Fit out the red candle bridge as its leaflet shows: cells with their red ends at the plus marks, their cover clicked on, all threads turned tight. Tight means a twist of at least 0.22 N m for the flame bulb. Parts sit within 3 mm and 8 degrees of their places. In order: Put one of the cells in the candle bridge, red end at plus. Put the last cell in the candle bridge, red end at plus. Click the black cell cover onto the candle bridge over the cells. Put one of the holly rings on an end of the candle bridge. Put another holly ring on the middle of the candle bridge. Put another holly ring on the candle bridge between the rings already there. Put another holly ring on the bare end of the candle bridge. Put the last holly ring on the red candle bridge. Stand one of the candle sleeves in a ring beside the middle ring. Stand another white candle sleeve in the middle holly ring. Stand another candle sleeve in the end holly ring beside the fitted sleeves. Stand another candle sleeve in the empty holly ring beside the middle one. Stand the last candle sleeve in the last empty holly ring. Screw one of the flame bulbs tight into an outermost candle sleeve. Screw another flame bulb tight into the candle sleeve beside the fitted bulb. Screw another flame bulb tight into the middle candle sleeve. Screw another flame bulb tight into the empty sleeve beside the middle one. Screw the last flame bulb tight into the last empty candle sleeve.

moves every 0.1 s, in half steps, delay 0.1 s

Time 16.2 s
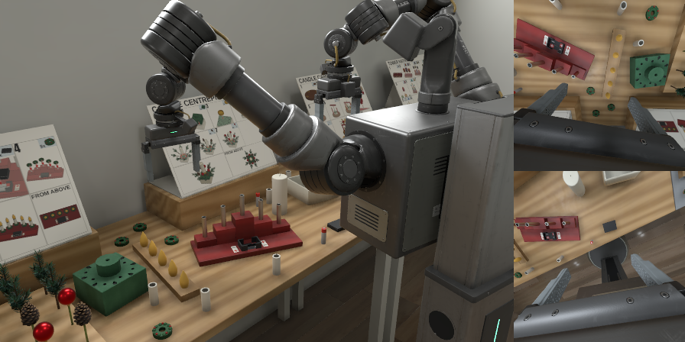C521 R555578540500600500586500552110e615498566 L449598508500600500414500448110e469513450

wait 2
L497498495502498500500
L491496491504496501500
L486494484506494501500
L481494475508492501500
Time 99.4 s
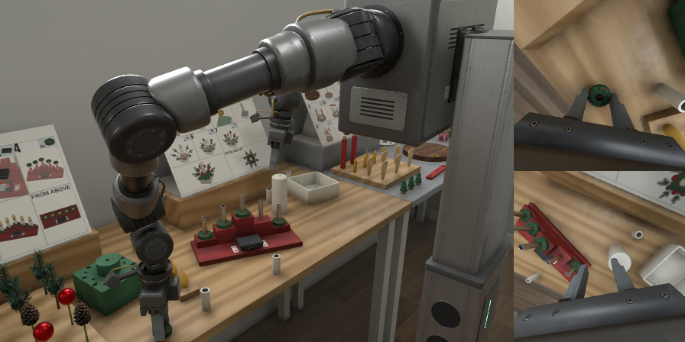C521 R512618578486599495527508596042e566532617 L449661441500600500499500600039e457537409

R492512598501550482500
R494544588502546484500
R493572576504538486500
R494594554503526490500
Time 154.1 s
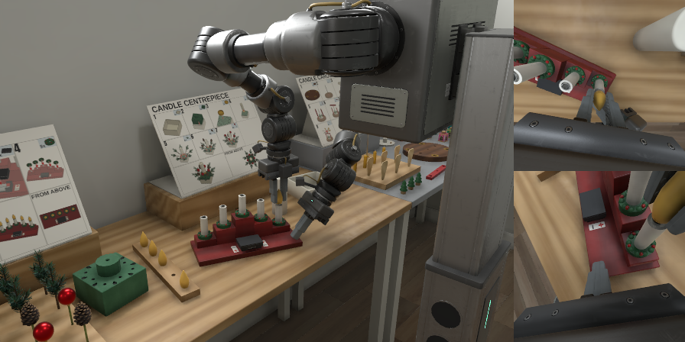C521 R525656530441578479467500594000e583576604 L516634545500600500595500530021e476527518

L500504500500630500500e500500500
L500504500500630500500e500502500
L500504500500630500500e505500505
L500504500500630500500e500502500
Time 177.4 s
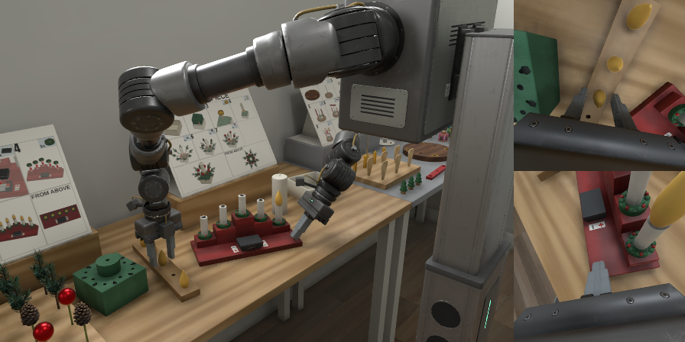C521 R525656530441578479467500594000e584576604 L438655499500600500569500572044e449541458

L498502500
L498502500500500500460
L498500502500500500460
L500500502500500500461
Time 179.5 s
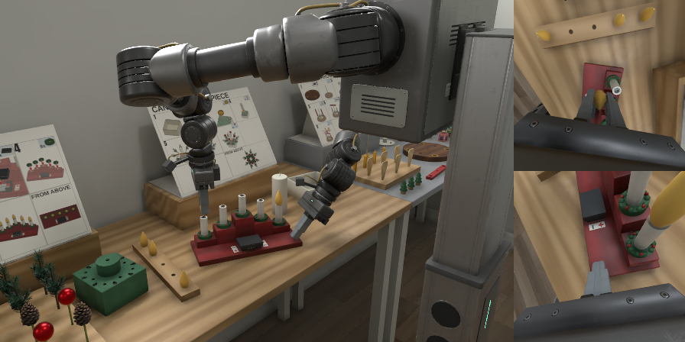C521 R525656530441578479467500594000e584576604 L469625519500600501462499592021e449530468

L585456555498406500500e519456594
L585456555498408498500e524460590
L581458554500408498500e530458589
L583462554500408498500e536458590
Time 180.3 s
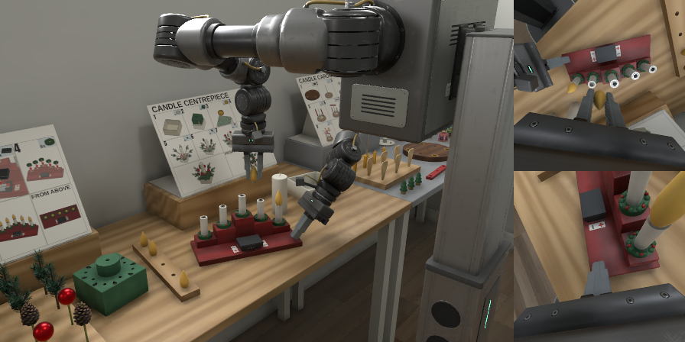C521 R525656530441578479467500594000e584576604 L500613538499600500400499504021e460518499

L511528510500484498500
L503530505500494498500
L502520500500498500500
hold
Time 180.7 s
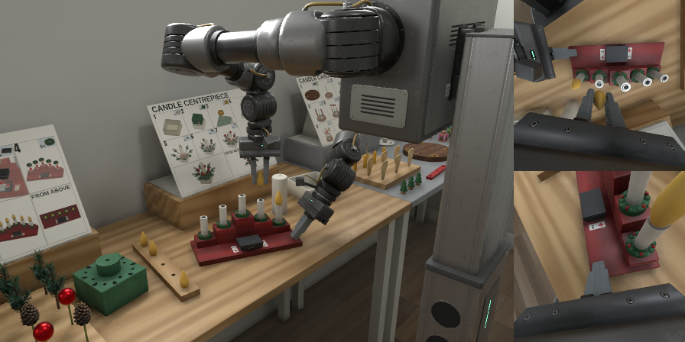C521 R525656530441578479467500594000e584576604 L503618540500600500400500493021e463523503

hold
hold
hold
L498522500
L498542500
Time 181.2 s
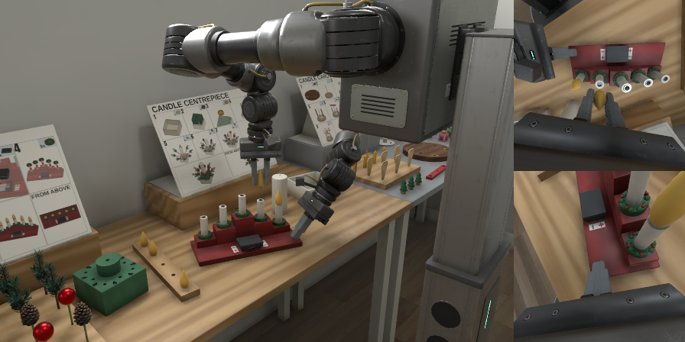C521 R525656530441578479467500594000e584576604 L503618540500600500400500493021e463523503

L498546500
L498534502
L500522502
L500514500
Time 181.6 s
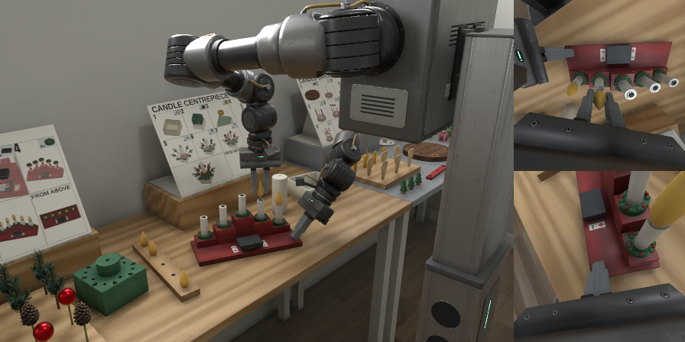C521 R525656530441578479467500594000e584576604 L502626540500600500400500493021e464529503

L500508500
L498506500502508500500
L498504500500550500500e503490507
L498504500500596500500
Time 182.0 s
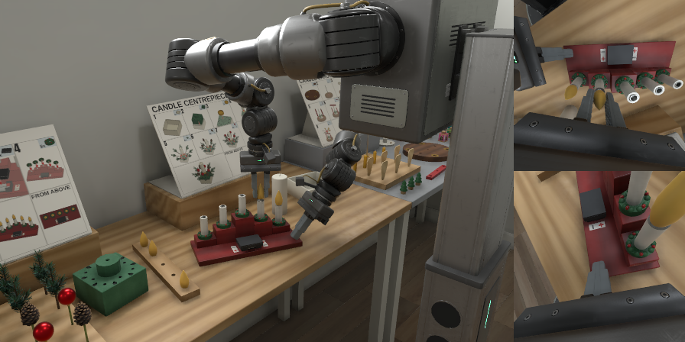C521 R525656530441578479467500594000e584576604 L503628540500600500400500495021e464531503

L498504500500622500500e506472515
L498504502500630500500
L498504500500632502500
L498504500500630502500
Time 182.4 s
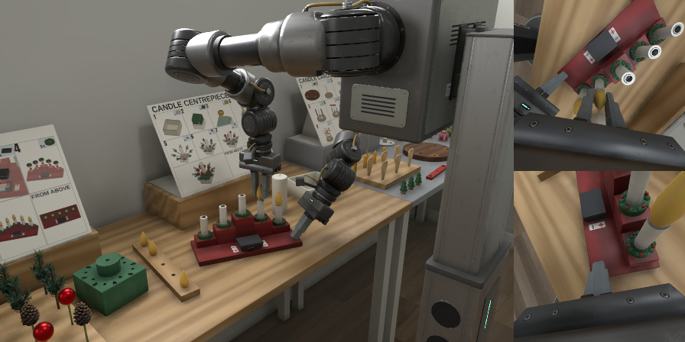C521 R525656530441578480467500594000e584576604 L503628540500600500423500564021e465526505

L498504500500630500500e512476518
L498504500500630500500
L500504500500632500500e505492507
L500504500500632500500
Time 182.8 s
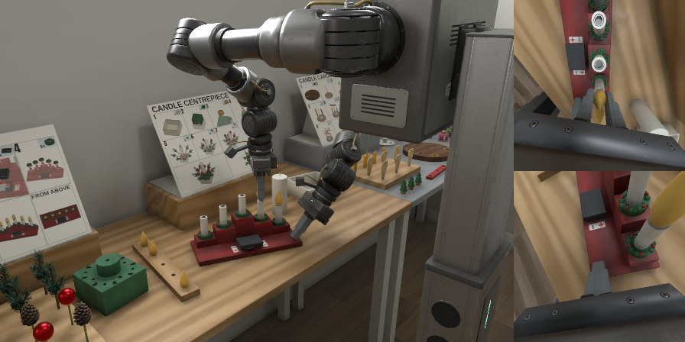C521 R525656530441578479467500594000e584576604 L503628540500600500502500600021e466521508

L498504500500630500500e498504498
L498504500500630500500
L498504500500630500500e500502500
L498504500500630500500e498504498
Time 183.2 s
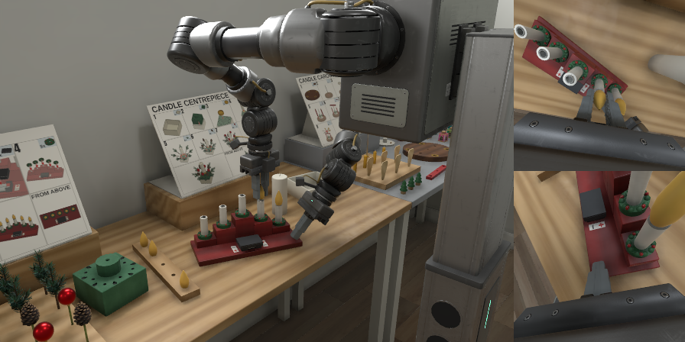C521 R525656530441578479467500594000e584576604 L503628540500600500580500561021e466520508

L498504500500630500500e497506495
L498504500500630500500e498504498
L498504500500630500500
L498504500500632500500e498504498
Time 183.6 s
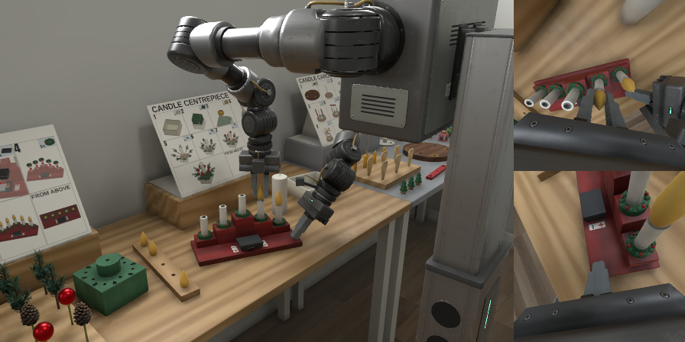C521 R525656530441578479467500594000e584576604 L503628540500600500594500465021e467520509

L498504500500632500500
L498504500500632500500e500510498
L498504500500630500500
L498504500500620500500
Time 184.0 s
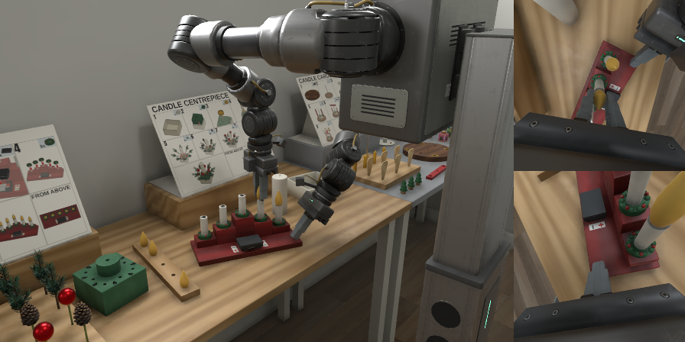C521 R525656530441578479467500594000e584576604 L503628540500600500540500408021e467520509

L498504500500580500500
L498502500500534500500
hold
hold
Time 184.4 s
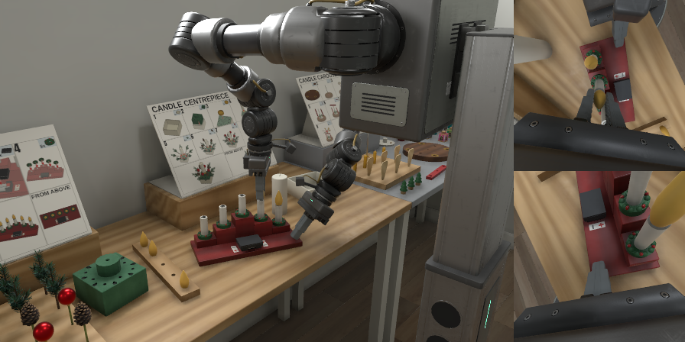C521 R525656530441578479467500594000e584575604 L503628540500600500484500401021e467519510

L498502500500500500510
L498502500500500500509
hold
hold
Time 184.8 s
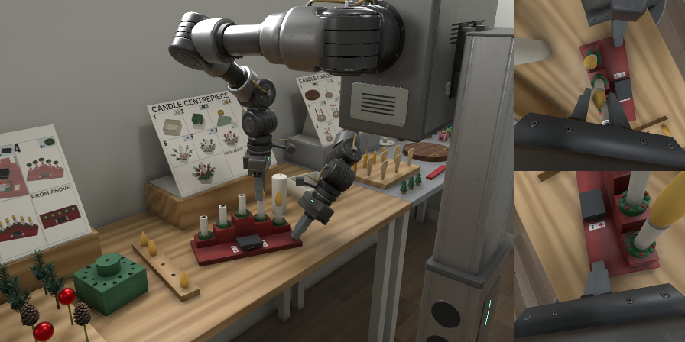C521 R525656530441578479467500594000e584575604 L503629540500600500483500401031e467519510

L500500500500490500500
L500500500500450500500
L500500500500404500500
L500502502500376500500
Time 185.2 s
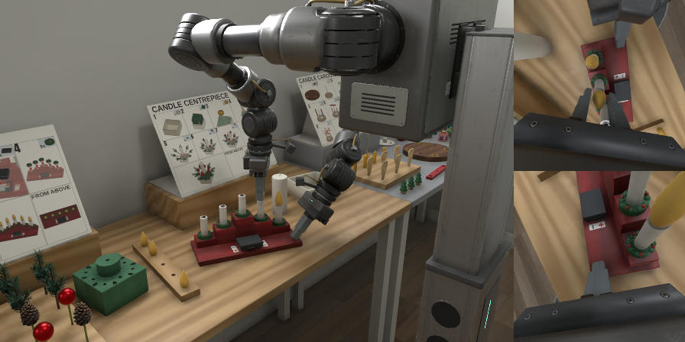C521 R525656530441578479467500594000e584575604 L503629540500600500505500400030e466521508

L498502500500370500500
L500500500500370500500
L500500500500370500500
L500500500500372500500
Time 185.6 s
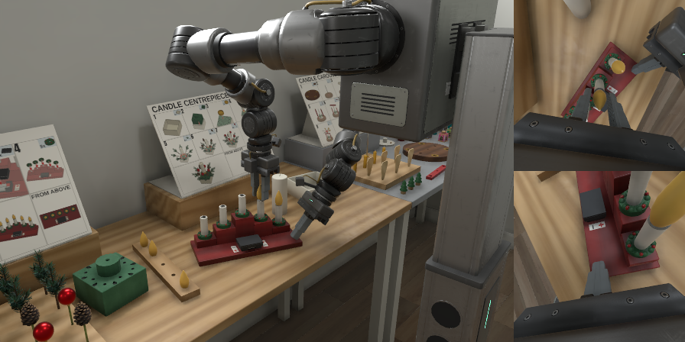C521 R525656530441578479467500594000e584575604 L503629540500600500581500442030e465527505

L498502500500372500500e495522489
L498500500500372500500
L500502500500370500500
L500500500500370500500
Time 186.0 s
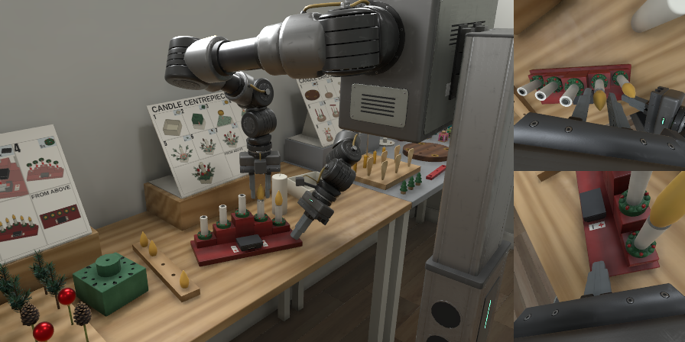C521 R525656530441578479467500594000e584576604 L503629540500600500599500516030e464530503

L498502500500370502500e501516496
L498500500500370500500e503498505
L500500502500372500500
L500500502500372500500e500494502
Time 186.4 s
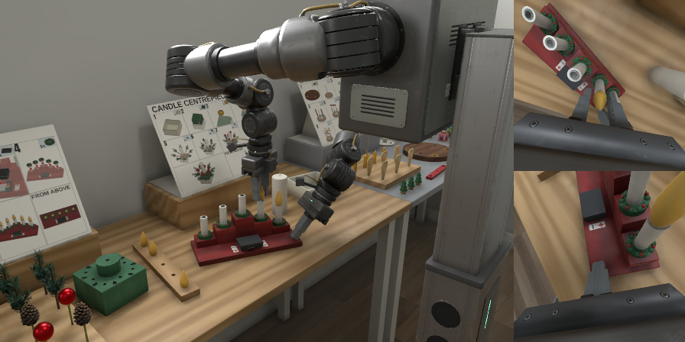C521 R525656530441578479467500594000e584576604 L503629540500600500549500587030e463534502

L500502500500368500500e500496502
L500500500500370500500
L500500500500372500500e500502500
L498500500500370500500e500500500
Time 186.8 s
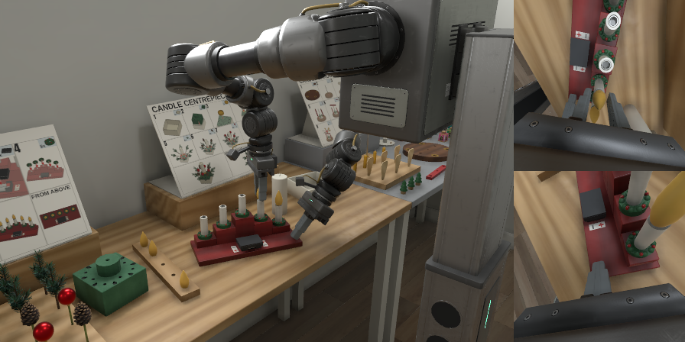C521 R525656530441578479467500594000e584576604 L503629540500600500452500588030e464534502

L498500500500370500500e500500500
L500500500500370498500e500498500
L500500500500378498471
L500500500500420500500
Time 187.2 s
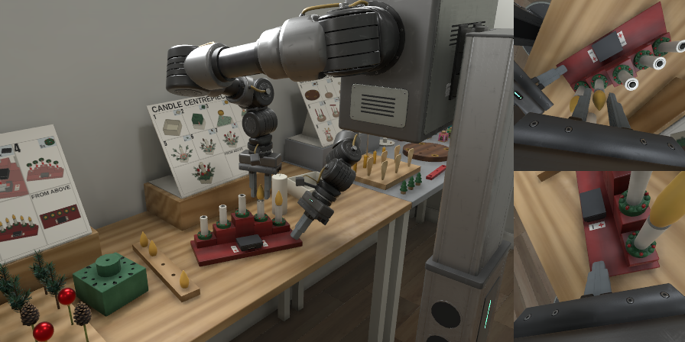C521 R525656530441578479467500594000e584576604 L503629540500600500402500517030e464534502

L498502500500466500500
hold
L498502500500508500500
L498502500500550500500e503486508
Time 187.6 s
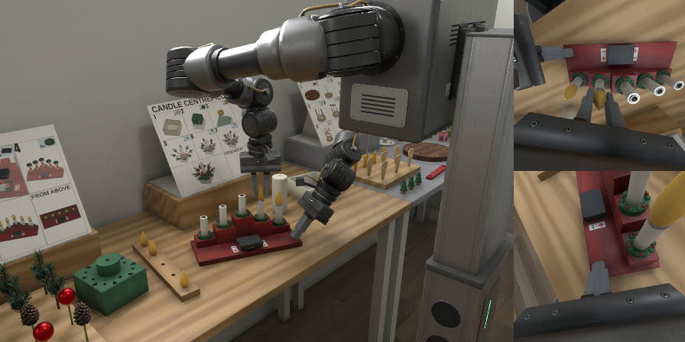C521 R525656530441578479467500594000e584576604 L503629540500600500400500492021e463535501

L498502500500596500500
L498502500500624500500
L498502500500628502500
L498502500500630502500e506470517
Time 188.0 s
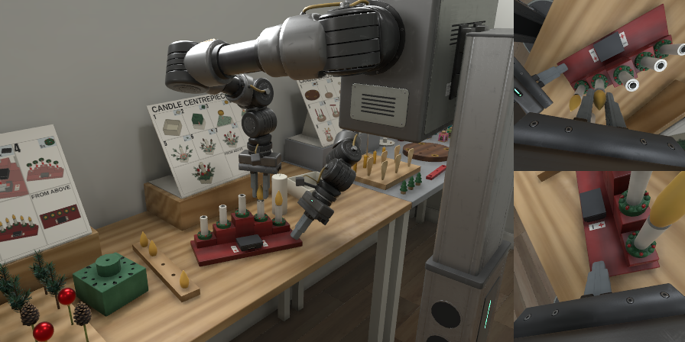C521 R525656530441578479467500594000e584576604 L503629540500600500411500545021e464532502

L498502500500632500500
L498502500500630500500
L498502500500628502500
L498502500500630502500e510474518
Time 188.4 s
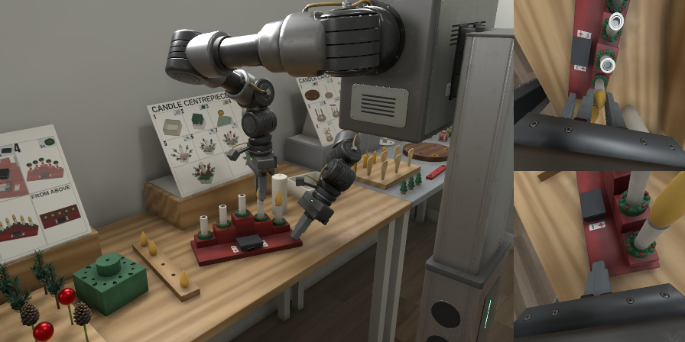C521 R525656530441578479467500594000e584576604 L503629540500600500491500600021e465525506

L498502500500630500500
L498502500500630500500
L498502500500630500500e505494507
L498502500500630500500
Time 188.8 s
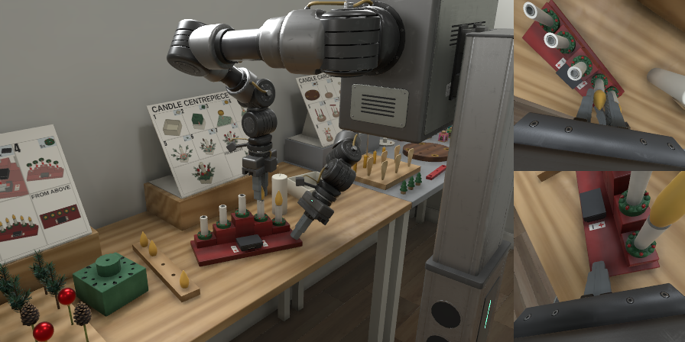C521 R525656530441578479467500594000e584576604 L503629540500600500564500577021e466522508

L498502500500630500500e500500500
L498502500500630500500
L498502500500632500500e498502498
L498502500500630500500e498502498
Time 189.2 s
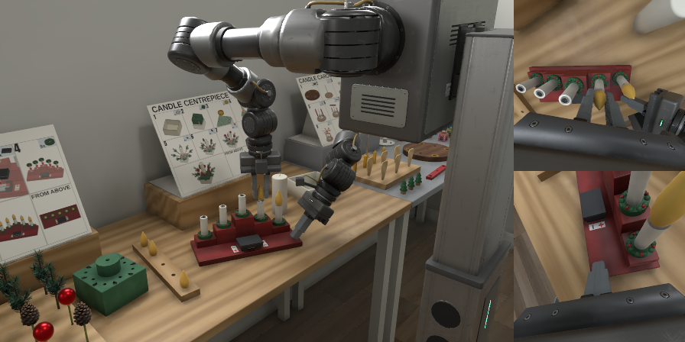C521 R525656530441578479467500594000e584576604 L503629540500600500600500497021e467521509

L500502500500630500500e497506495
L500502500500630500500e500502500
L500502500500630500500e500500500
L500502500500628500500e500500500
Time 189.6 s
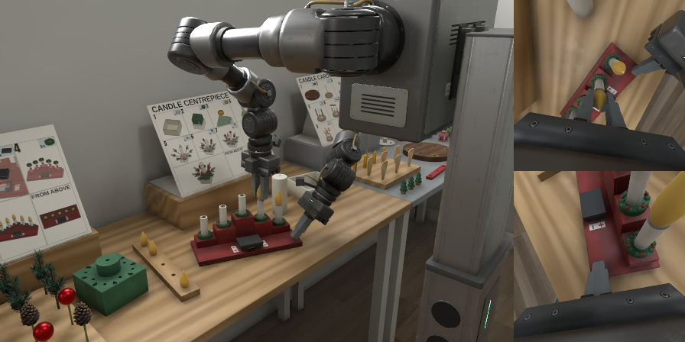C521 R525656530441578479467500594000e584576604 L503629540500600500550500413021e467521509

L500502500500620500500
L500502500500580500500
L500502500500534500500
hold
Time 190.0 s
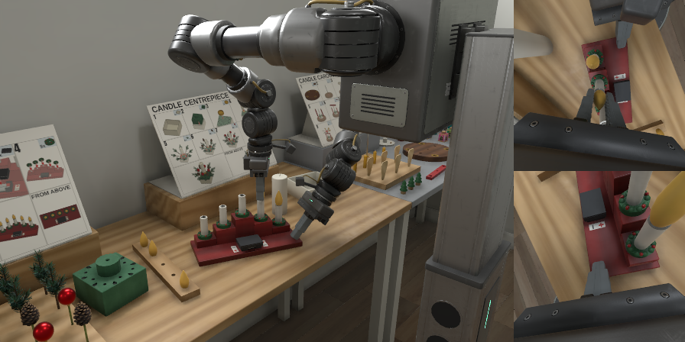C521 R525656530441578479467500594000e584576604 L503629540500600500484500401021e467520509

L500502500500500500500
hold
L500502500500500500510
L500502500500500500508
hold
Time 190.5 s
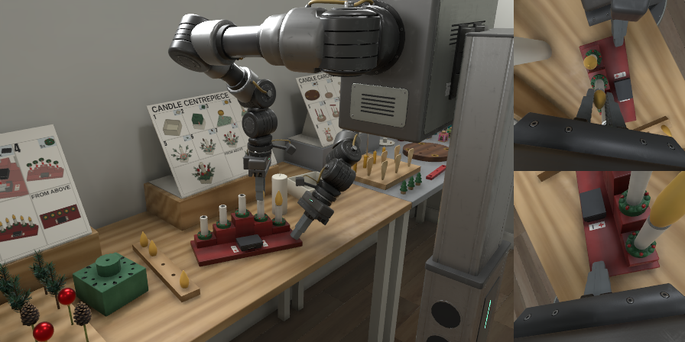C521 R525656530441578479467500594000e584576604 L503629540500600500483500401029e467520509

L498500502
L498500502500472500500
L498500500500424500500
L500500500500386500500
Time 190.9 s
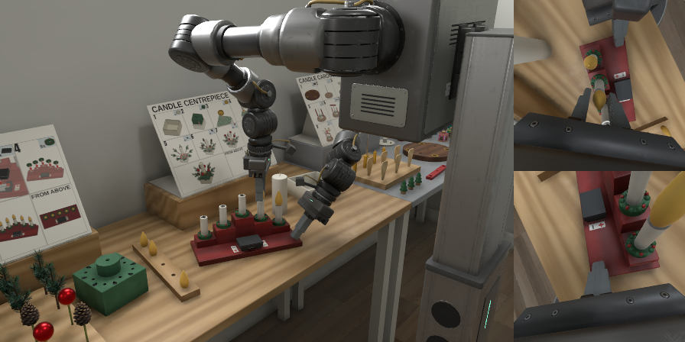C521 R525656530441578479467500594000e584576604 L503629540500600500488500401031e467520509

L500500500500372500500
L500500500500370500500
L498500500500370500500
L498502500500370500500
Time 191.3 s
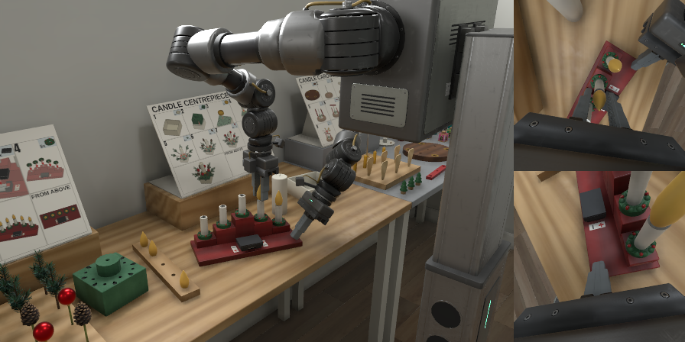C521 R525656530441578479467500594000e584576604 L503629540500600500565500424029e465526506

L500502500500370500500
L500500500500368500500e497524490
L500500500500370500500
L500500502500370500500
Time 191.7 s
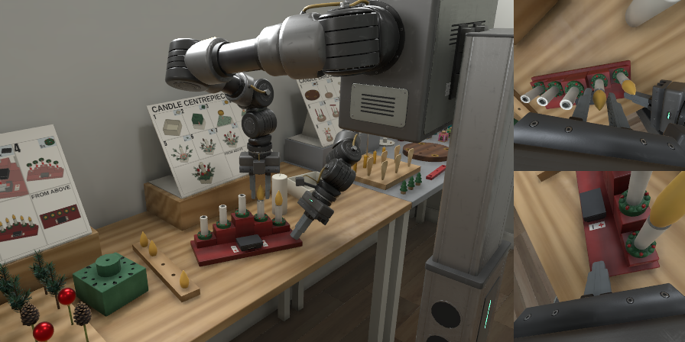C521 R525656530441578479467500594000e584576604 L503629540500600500599500516029e464532502

L498502500500372500500e499514494
L498502500500372502500e500496502
L500500500500370502500
L500500500500370500500e500494502
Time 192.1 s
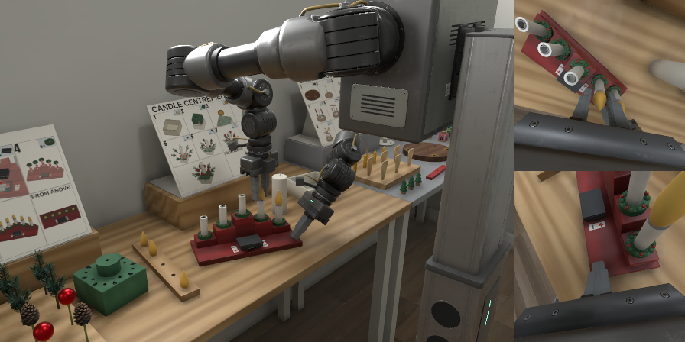C521 R525656530441578479467500594000e584576604 L503629540500600500549500587029e464534502

L500500500500370500500
L498500500500370500500e500500500
L500500500500370500500e502500502
L498500500500370500500e500500500
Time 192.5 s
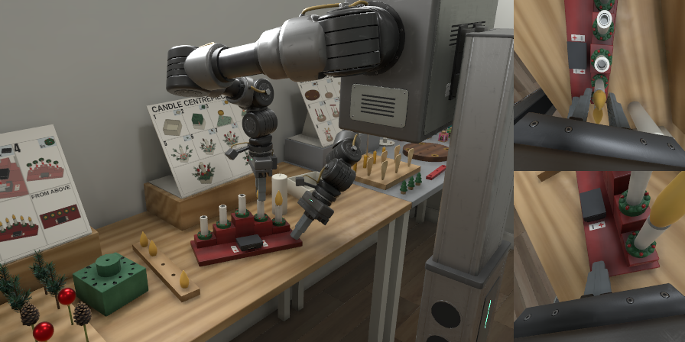C521 R525656530441578479467500594000e584576604 L503629540500600500473500596029e464534502

L500500500500372500500e502500502
L498502500500370500500e500500500
L500500500500370500500
L500500500500398498471
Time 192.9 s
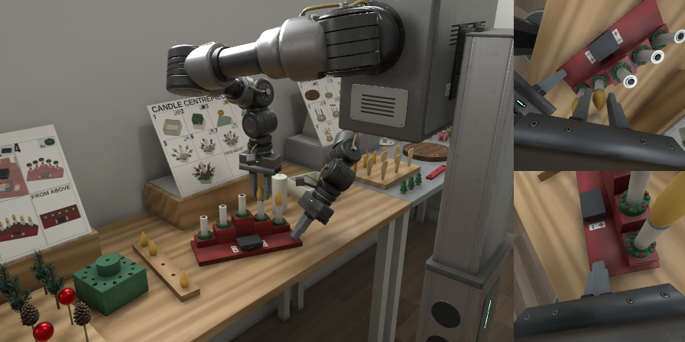C521 R525656530441578479467500594000e584576604 L503629540499600500404500528029e464535502

L500500500500444500500e499506496
hold
L500500502
hold
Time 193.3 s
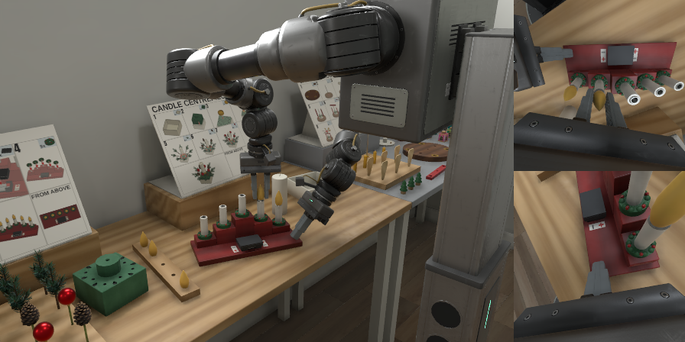C521 R525656530441578479467500594000e584576604 L503629540500600500400500492021e464536501

hold
L498500502500528500500
L498500502500576500500
L500500502500612500500e501476510
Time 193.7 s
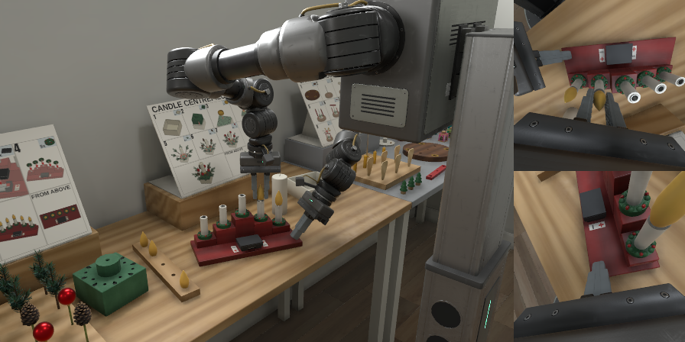C521 R525656530441578479467500594000e584576604 L503629540500600500400500505021e464535501

L500500502500628500500
L500500502500630500500
L500500502500628500500e504476513
L500500502500630500500
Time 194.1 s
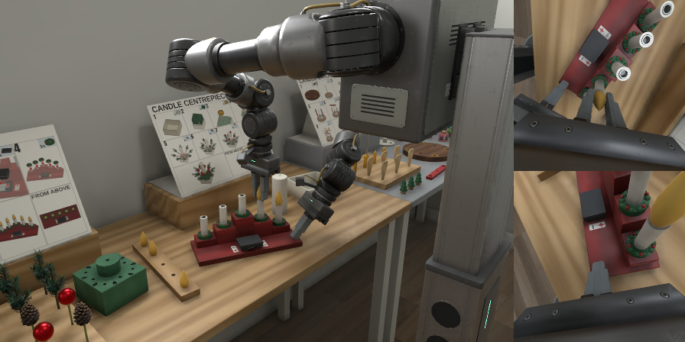C521 R525656530441578479467500594000e584576604 L503629540500600500448500586021e464530504

L500500500500630500500e506470515
L500500500500630500500
L500500500500632500500
L500500500500630500500e510476516
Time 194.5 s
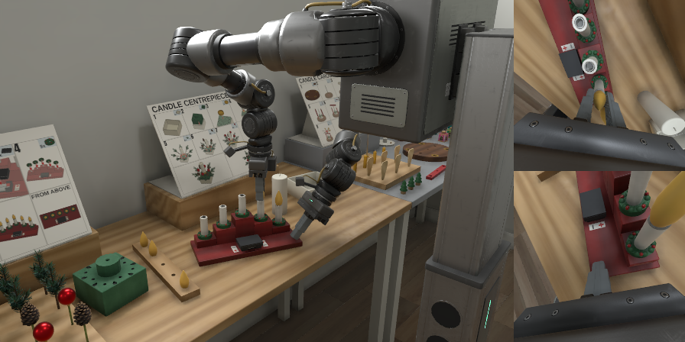C521 R525656530441578479467500594000e584576604 L503629540500600500536500593021e465524507

L500500500500628500500
L500500500500628500500e507490509
L500500500500630500500
L500500500500630500500e500502500
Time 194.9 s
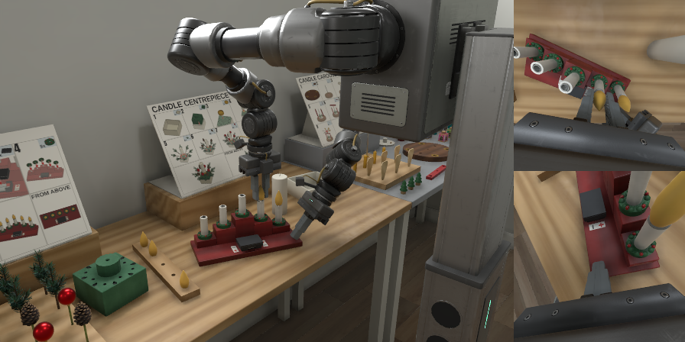C521 R525656530441578479467500594000e584576604 L503629540500600500595500531021e466521508

L500500500500630502500
L498500500500630500500e498504498
L498500500500632500500e498502498
L498500500500630500500e497506495
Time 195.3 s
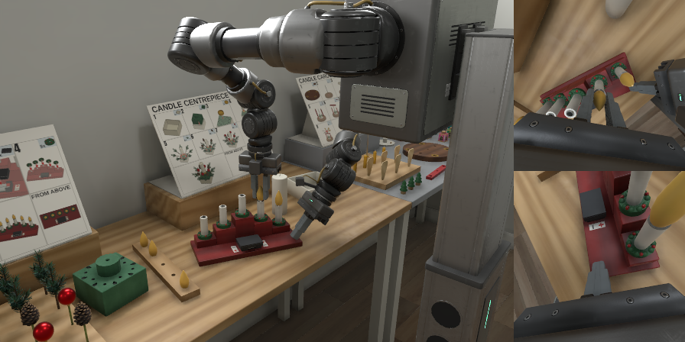C521 R525656530441578479467500594000e584576604 L503629540500600500583500444021e466521508

Re495496495 L498500500500628502500e500502500
L498500500500628502500
L498500500500630500500e500498500
L498500500500604500500
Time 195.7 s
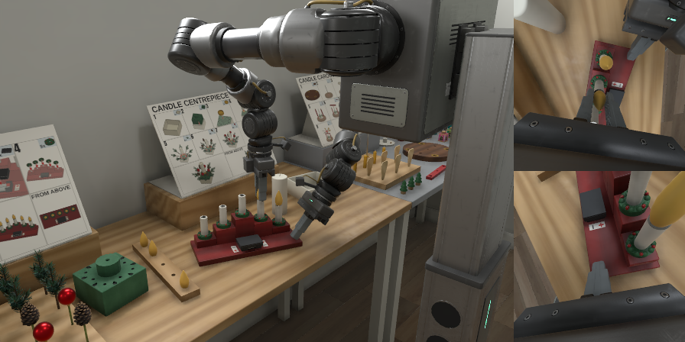C521 R525656530441578479467500594000e583575604 L503629540500600500508500400021e467521509

L498500500500556500500
hold
hold
hold
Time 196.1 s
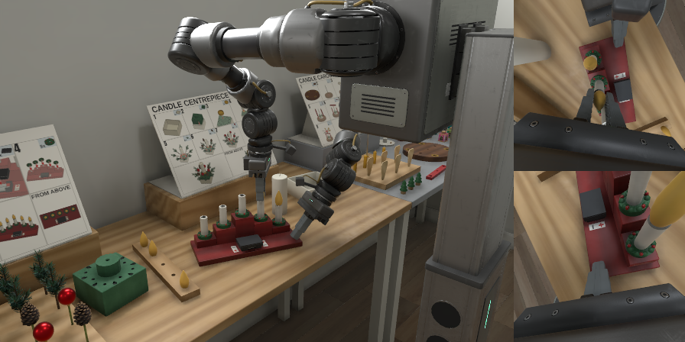C521 R525656530441578479467500594000e583575604 L503629540500600500484500401021e467521509

L498500500500500500510
L498500500500500500508
hold
hold
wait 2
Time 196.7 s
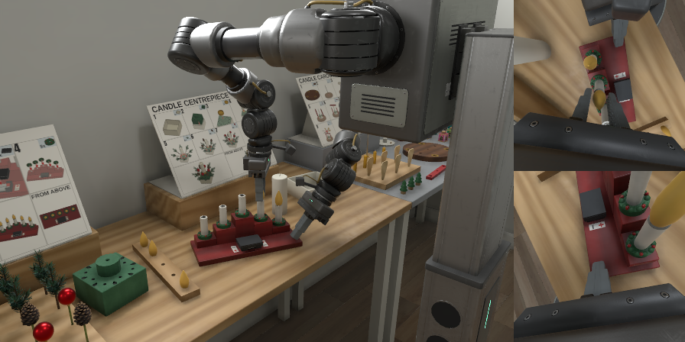C521 R525656530441578479467500594000e583575604 L503629540500600500484500401029e467521509

L500500500500474500500
L500500502500426500500
L498502502500388500500
L498502500500374500500
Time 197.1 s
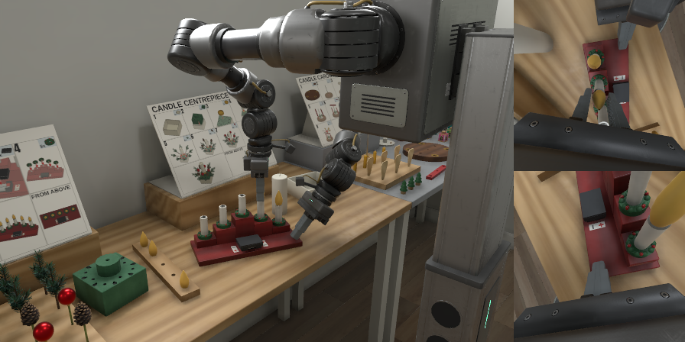C521 R525656530441578479467500594000e583575604 L503629540500600500516500401029e466524507

L498500500500370500500
L500500500500370500500
L500500500500370502500
L500500500500372502500
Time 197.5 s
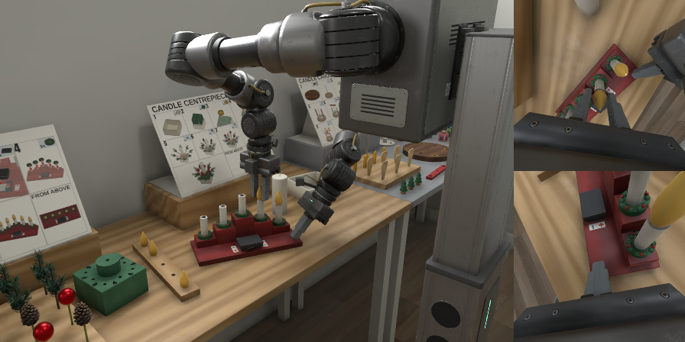C521 R525656530441578479467500594000e583575604 L503629540500600500587500451029e464530504

L500502500500370500500e497522490
L500502502502370500500
L500502500500370500500
L500500500500370500500e500502500
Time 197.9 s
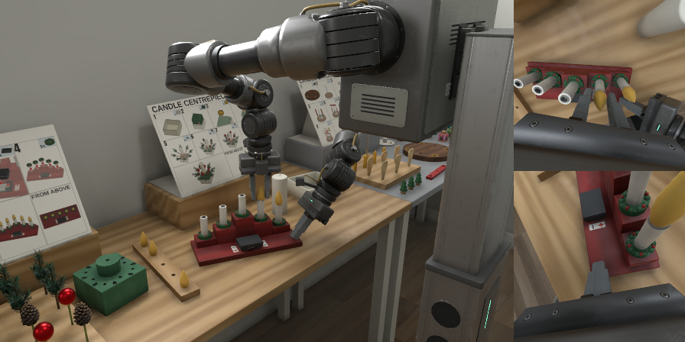C521 R525656530441578479467500594000e583575604 L503629540500600500596500527029e464533502

L500500500500370500500
L500498502500370500500e502500502
L500500500500370500500e500500500
L498500500500372500500
